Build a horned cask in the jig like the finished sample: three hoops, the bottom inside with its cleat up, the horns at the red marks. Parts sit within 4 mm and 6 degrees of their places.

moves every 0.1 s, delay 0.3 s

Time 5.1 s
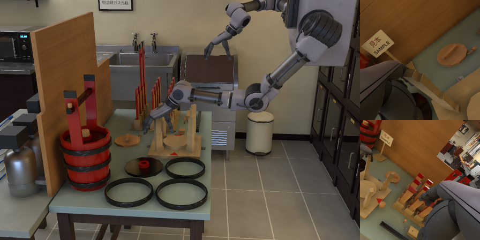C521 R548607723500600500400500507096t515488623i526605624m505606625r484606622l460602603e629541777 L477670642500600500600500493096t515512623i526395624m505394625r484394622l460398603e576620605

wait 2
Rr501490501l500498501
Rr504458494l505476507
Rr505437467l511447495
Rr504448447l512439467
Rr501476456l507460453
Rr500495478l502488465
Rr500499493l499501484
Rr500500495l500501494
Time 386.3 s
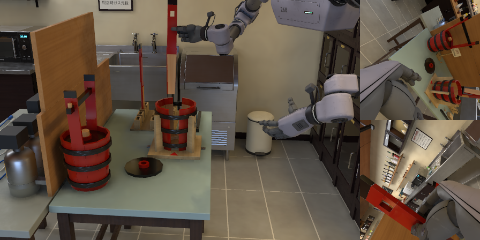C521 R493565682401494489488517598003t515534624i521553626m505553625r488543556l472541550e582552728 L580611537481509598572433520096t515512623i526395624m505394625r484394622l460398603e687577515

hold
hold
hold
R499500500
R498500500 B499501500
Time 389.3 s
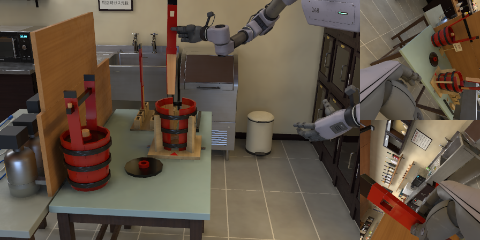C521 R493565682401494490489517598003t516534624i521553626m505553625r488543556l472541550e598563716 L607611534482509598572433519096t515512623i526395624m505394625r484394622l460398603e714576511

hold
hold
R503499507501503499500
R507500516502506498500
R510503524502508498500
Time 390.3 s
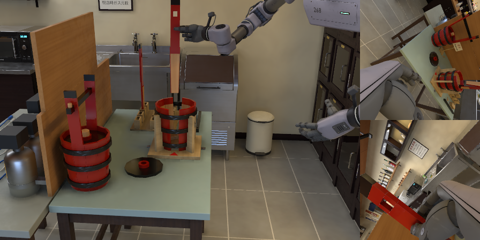C521 R497566692400498501501514599003t516534624i521553626m505552625r488543556l472541550e596552722 L609611534482508598572433519096t515512623i526395624m505394625r484394622l460398603e716576511

hold
hold
hold
hold
hold
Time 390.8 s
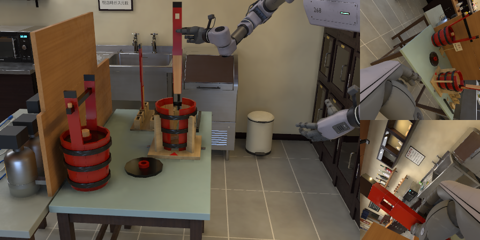C521 R499569697400500507507512599003t516534624i521553626m505552625r488543556l472541550e597551723 L609611534482508598572433519096t515512623i526395624m505394625r484394622l460398603e716576511

R501500500t505537481i498477488m500483489
hold
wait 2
R500502500501502500500
R500506498502503500500
R501508497502503500500
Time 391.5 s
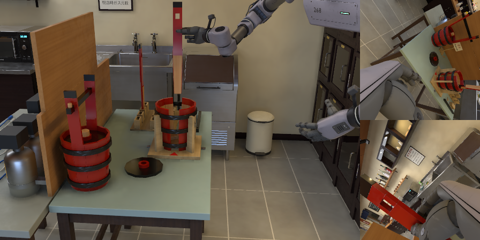C521 R499569697400500507507512599003t515534624i521553626m505552625r488543556l472541550e597550723 L609611534482508598572433519096t515512623i526395624m505394625r484394622l460398603e716576511

R501506498502503500500
R501504499
R501503500501501500500
hold
hold
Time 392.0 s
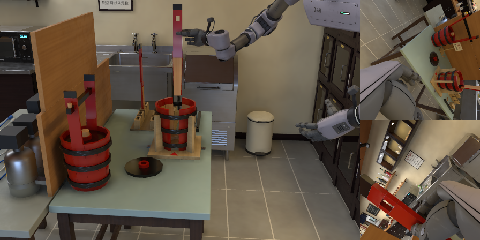C521 R499572696401500512512509599003t515534624i521553626m505552625r488543556l472541550e602565716 L609611534482508598572433519096t515512623i526395624m505394625r484394622l460398603e716576511

hold
R500500499
hold
R500500500500501501500
R500501500
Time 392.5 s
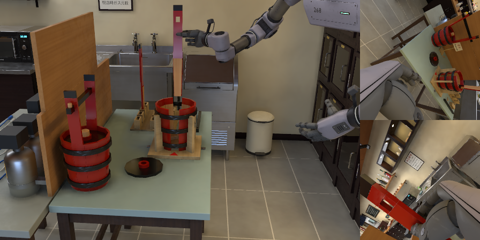C521 R499572696401500513513508599003t515534624i521553626m505552625r488543556l472541550e603567715 L609611534482508598572433519096t515512623i526395624m505394625r484394622l460398603e716576511

R500510499
R500520498
R500526498
R500527498
R500532497
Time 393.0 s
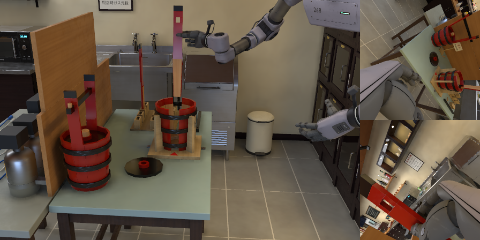C521 R499574696401499514514508599003t515534624i521553626m505552625r488543556l472541550e604570712 L609611534482508598572433519096t515512623i526395624m505394625r484394622l460398603e716576511

R500538496
R500544495
R500548495
R500547496
R500541497
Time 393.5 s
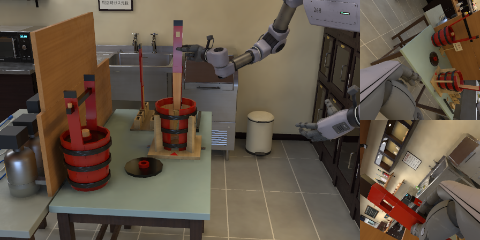C521 R499591694401499514514508599003t515534624i521553626m505552625r488543556l472541550e611583700 L609611534482508598572433519096t515512623i526395624m505394625r484394622l460398603e716577511

R500531497501500499500
R500522498
R500512499501499499500
R500506500502499499500
R500505500502500500500
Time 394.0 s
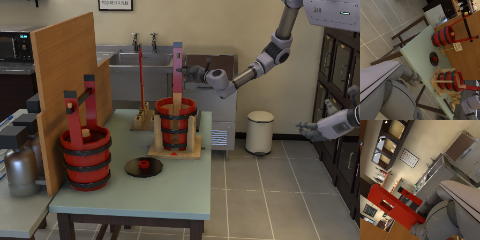C521 R499615692401498514514507599003t515534624i521553626m505552625r488543556l472541550e612592686 L609611534482508598572433519096t515512623i526395624m505394625r484394622l460398603e716577511

R500508499
R500513499499500500500
R500516499498500499500
R500515498
R500512498499500500500
